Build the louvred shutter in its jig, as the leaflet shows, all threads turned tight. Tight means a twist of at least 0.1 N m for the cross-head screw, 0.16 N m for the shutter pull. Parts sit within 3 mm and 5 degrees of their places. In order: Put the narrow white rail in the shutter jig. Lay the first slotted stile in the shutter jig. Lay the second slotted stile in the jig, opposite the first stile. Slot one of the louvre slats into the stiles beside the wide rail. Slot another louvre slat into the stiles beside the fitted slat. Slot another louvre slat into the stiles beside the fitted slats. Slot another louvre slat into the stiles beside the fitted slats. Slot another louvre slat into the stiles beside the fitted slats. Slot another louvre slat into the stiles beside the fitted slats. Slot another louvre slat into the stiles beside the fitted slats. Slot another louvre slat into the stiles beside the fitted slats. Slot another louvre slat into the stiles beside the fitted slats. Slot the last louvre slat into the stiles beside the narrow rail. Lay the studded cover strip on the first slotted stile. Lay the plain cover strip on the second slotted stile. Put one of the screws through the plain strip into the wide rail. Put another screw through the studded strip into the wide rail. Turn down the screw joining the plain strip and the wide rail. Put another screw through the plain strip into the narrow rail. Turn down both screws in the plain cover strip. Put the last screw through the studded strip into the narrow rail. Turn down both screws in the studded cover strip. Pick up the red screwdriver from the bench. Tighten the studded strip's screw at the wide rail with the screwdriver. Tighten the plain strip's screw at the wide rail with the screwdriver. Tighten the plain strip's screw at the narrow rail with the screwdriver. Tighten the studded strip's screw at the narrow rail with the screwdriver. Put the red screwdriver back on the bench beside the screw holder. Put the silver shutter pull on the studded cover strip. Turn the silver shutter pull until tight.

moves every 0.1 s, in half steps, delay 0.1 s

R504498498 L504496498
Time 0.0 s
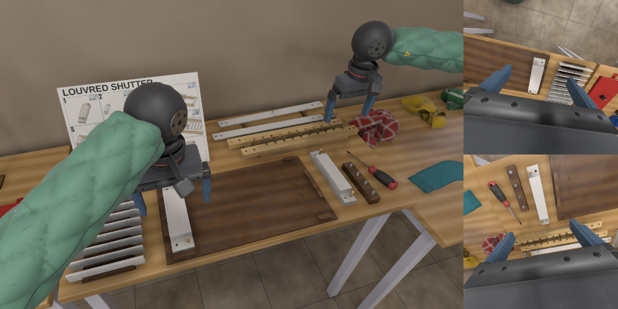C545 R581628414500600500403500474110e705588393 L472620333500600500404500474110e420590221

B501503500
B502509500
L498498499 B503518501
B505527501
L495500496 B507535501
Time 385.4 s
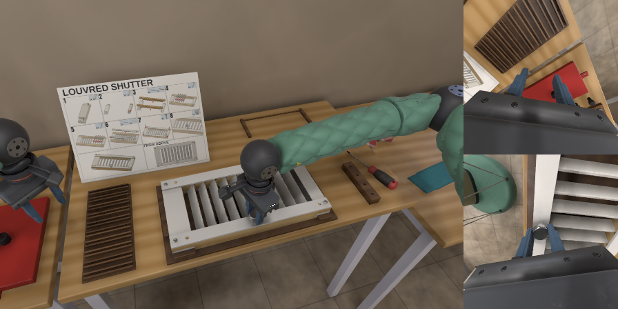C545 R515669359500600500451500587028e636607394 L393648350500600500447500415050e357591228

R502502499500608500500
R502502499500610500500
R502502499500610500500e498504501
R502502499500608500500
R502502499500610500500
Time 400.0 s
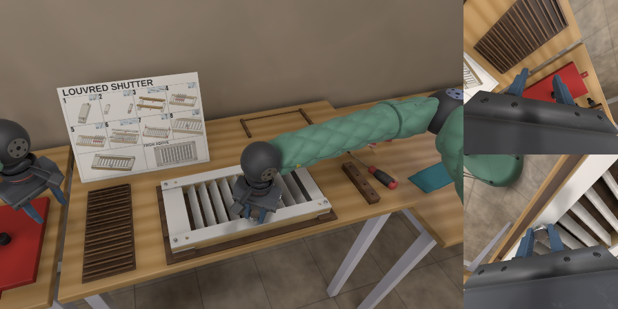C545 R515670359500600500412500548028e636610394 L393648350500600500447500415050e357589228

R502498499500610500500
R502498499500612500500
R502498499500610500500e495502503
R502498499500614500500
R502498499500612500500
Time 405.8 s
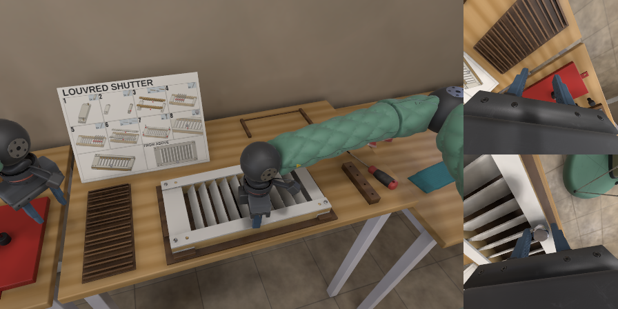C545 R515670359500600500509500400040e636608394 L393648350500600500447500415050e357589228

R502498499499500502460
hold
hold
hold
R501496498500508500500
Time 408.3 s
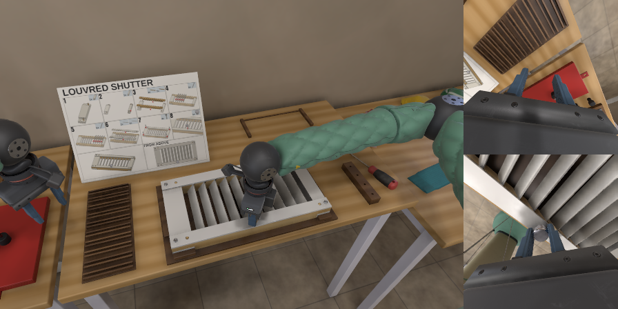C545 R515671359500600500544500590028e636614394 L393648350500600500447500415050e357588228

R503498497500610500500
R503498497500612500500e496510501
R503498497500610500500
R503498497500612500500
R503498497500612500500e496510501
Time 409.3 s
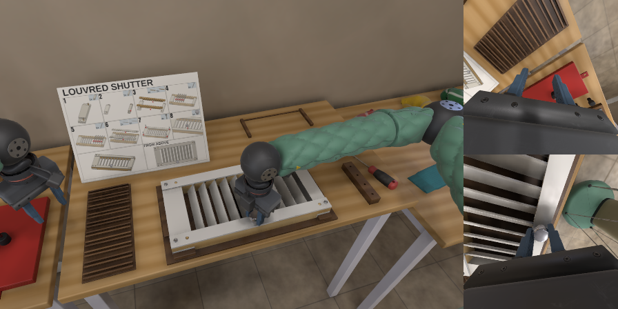C545 R515671359500600500564500423028e636618393 L393648350500600500447500415050e357589228

hold
hold
R501498498500500500512
hold
hold
hold
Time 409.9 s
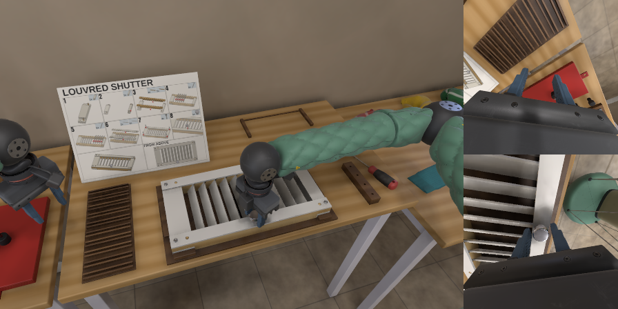C545 R515671359500600500560500420040e636618393 L393648350500600500447500415050e357589228

R502498499499474502500e500498500
R502498499499432502500
R504496499500400500500
R503498497500390500500e493494502
R502496499500392500500
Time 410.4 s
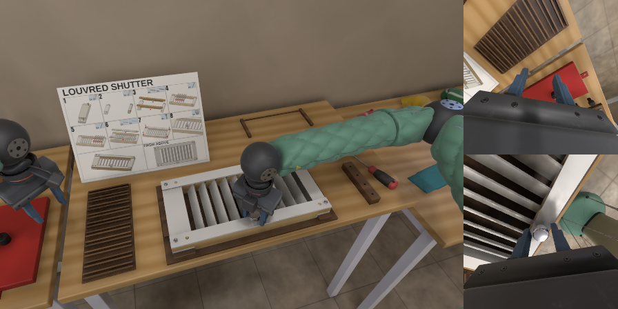C545 R515671359500600500588500453040e636617393 L393648350500600500447500415050e357588228

R502496499500390500500
R502496499500388500500e498496501
R502498499500388500500
R502498499499390502500
R502500499499390502500e494496500
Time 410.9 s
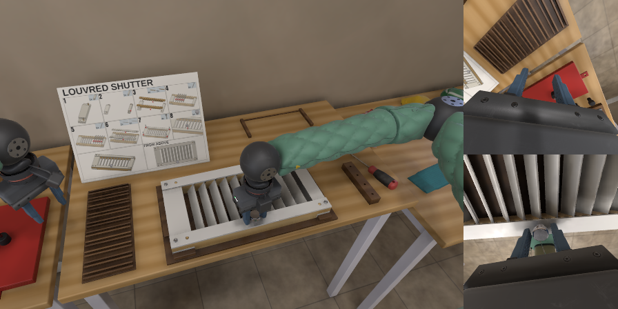C545 R515671359501600500586500550040e636615394 L393648350500600500447500415050e357588228

R502498499500390500500 Le500498513
R501496498500390500500
R501494498500392500500
R502500499500390500500
R502498499499388502500
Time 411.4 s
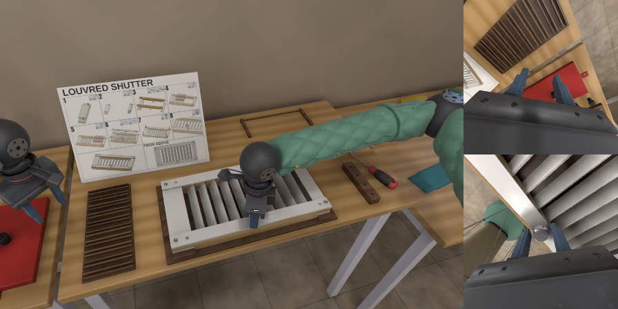C545 R515671359501600500504500600040e636613394 L393648350500600500447500415050e357589228

R502498499499388502500
R502498499500388500500e498496501
R502496499500392500500 Le501498511
R502496499500392500500e498496501
R503500497500390500500 Le501506511
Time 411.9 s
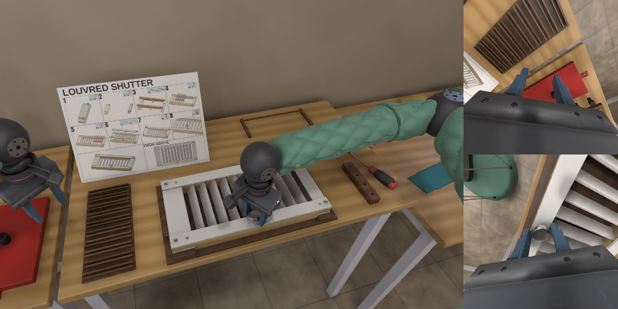C545 R515671359500600500416500555040e636612394 L393648350500600500447500415050e357588228

R500494500500414500500e493490502
R503502497500458500500
hold
hold
hold
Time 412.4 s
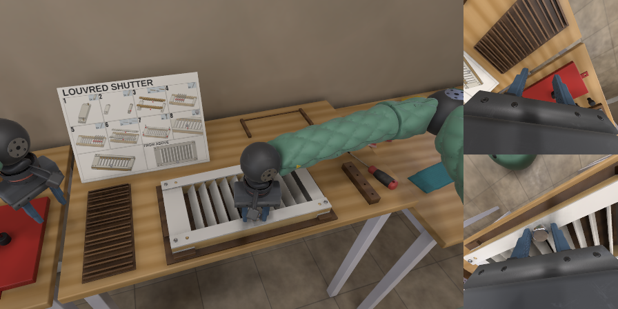C545 R515671359500600500400500498040e636610394 L393648350500600500447500415050e357588228

R502498499500500500460
hold
hold
hold
R502496499500524500500
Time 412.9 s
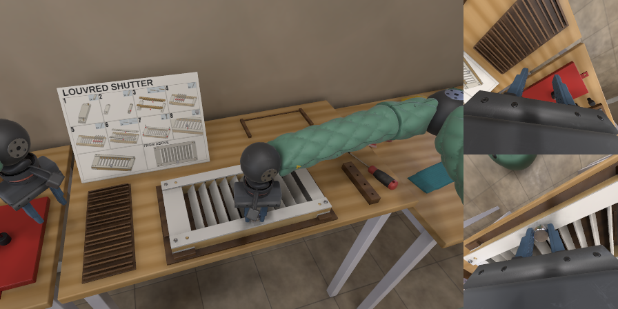C545 R515671359500600500400500498028e636610394 L393648350500600500447500415050e357588228

R502496499500566500500
R502496499500596500500
R502498499500604500500e496508501
R502498499500604500500 Le500502513
R502498499500604500500e498508501
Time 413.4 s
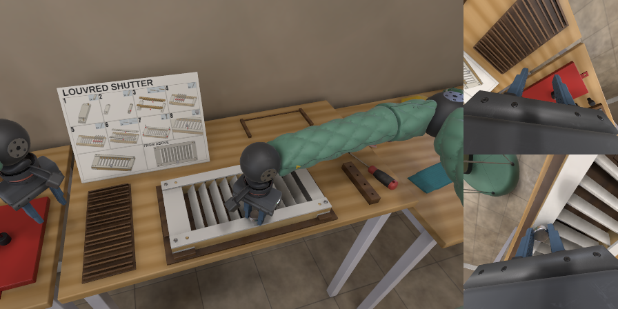C545 R515671359500600500422500563028e636612394 L393648350500600500447500415050e357588228

R502498499500606500500
R502498499500606500500
R502498499500606500500e496508501
R502498499500604500500 Le501504511
R502498499500606500500
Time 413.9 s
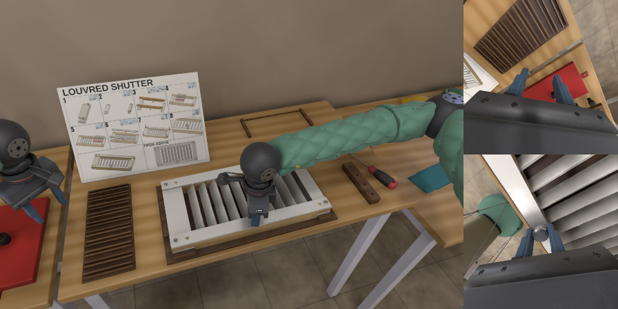C545 R515671359500600500509500600028e636613394 L393648350500600500447500415050e357588228

R503498497500606500500e496508501
R503498497500604500500
R503498497500606500500
R503498497500608500500
R502498499500606500500e494508500
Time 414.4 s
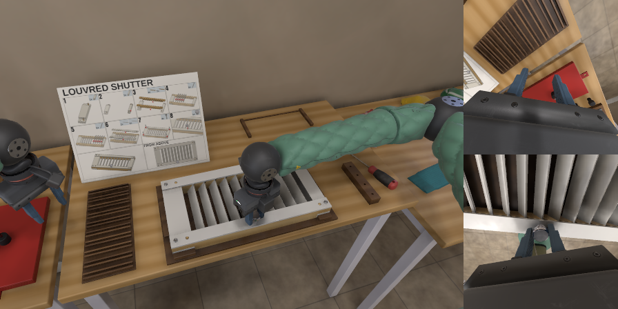C545 R515671359500600500587500549029e636615394 L393648350500600500447500415050e357588228

R502498499500608500500
R502498499500610500500
R502498499500608500500
R502498499500608500500
R502498499500584500500e494504500
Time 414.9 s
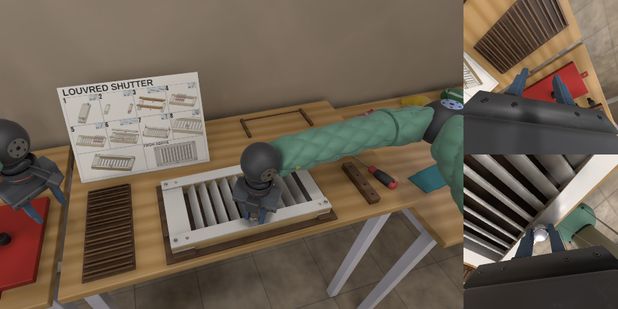C545 R515671359500600500590500456029e636617393 L393648350500600500447500415050e357589228

R502498499500542500500
hold
R502498499500504500500
hold
hold
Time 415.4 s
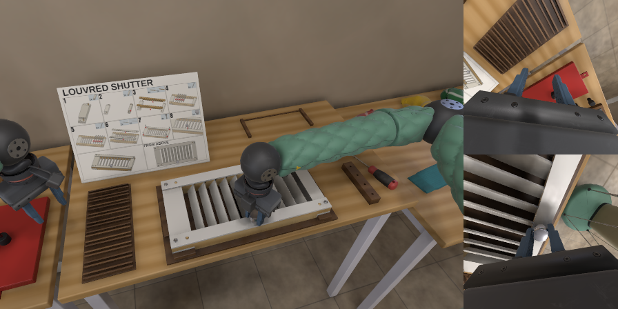C545 R515671359500600500574500433028e636617393 L393648350500600500447500415050e357588228

R502498499500502500518
hold
hold
R502498499500500500500
R502486499
R502468499
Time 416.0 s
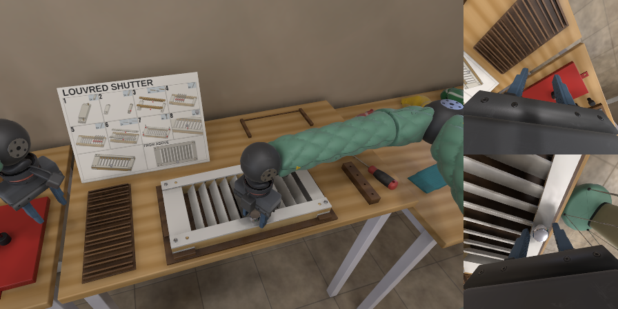C545 R515671359500600500574500432046e636617393 L393648350500600500447500415050e357588228

R510446501
R525432507500498500500
R547436518500494500500
R572454532500490500500
R589468538500488500500
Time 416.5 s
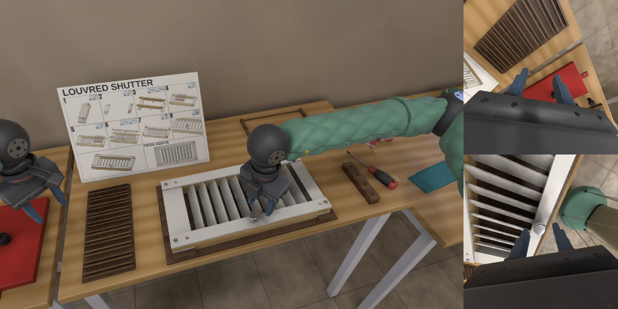C545 R520658361500600500575500434046e642611392 L393648350500600500447500415050e357588228

R595474540500488500500
R595474540500488500500e595492461
R593474540500488500500e592488456
R593474540500488500500
R591476539500488500500
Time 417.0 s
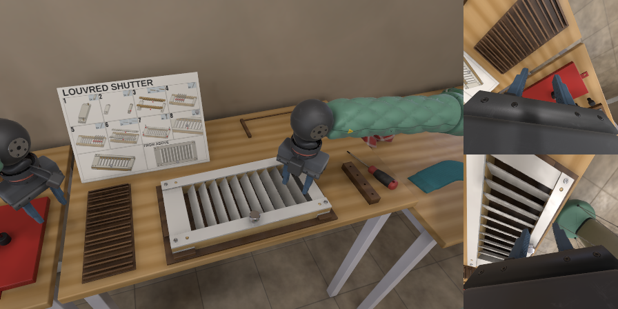C545 R544651372500600500582500443046e669607382 L393648350500600500447500415050e357588228

R588476540501490498500
R581478536501490498500
R569482529500492500500
R558484523500492500500
R545486517e528496477
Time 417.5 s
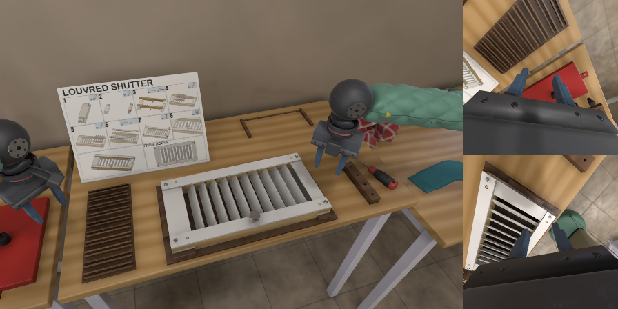C545 R566646382500600500587500451046e690607369 L393648350500600500447500415050e357588228

R532490513500496500500
R519494508
hold
hold
hold
